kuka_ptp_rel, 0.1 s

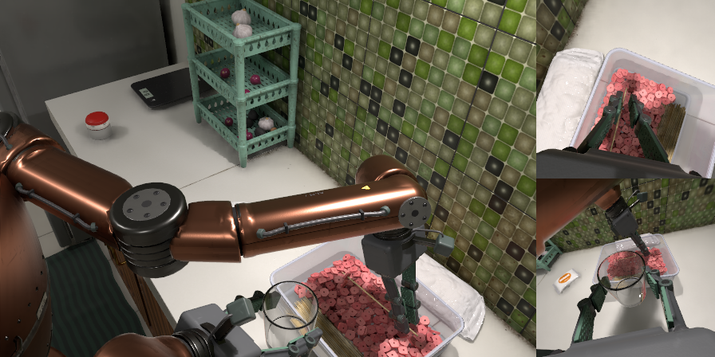R joints 76 51 -41 108 -110 55 16, 654 59 163, 50 70 -52, 81 -58 0, 74. L joints 114 -6 109 51 -73 -83 120, 848 178 46, 29 -23 -93, -61 -79 0, 16. Torso joints 217. Camera 694 -318 762, -14 74 -65, 98 19 0

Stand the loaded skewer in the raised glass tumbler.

R: GRIP(60.3)
L: PTP_REL {A1 -0.06, A2 -0.02, A3 0.00, A4 0.04, A5 0.04, A6 0.03, A7 -0.05}
